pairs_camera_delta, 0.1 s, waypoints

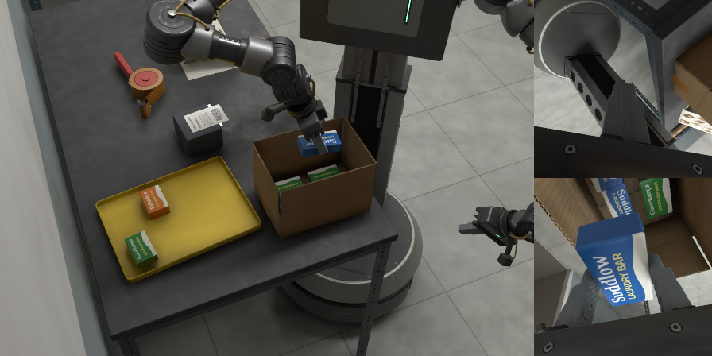R 127 -91 1554, 36 56 74, -22 -72 66, 50. L 495 128 1595, -52 14 84, -76 -52 -39, 0. Base. Camera 1397, -2 -64 -77

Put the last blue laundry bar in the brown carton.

R: position x=+40 y=+43 z=+72 rotation rx=-0.9 ry=-2.6 rz=-5.8 grip=-8 | L: position x=+0 y=-1 z=+0 rotation rx=+0.0 ry=+0.0 rz=+0.0 | base forward=+1 left=+0 turn_left=+0.0
